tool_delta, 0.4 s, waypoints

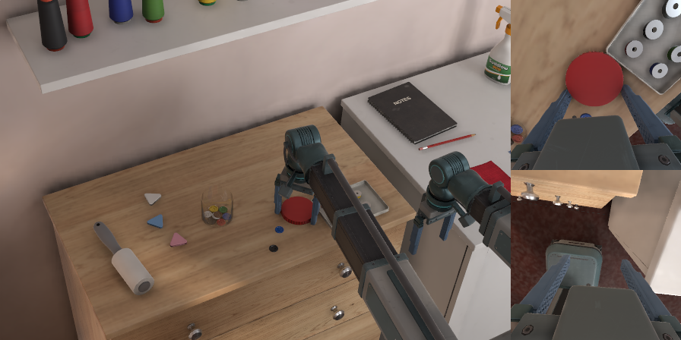R 444 1446 1242, -1 100 0, 87 1 50, 80. L 137 1446 1323, 0 100 0, 93 0 -36, 79. Camera 2321, 2 70 71, 100 -3 0

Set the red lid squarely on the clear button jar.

R500500500 L502500500500500500490
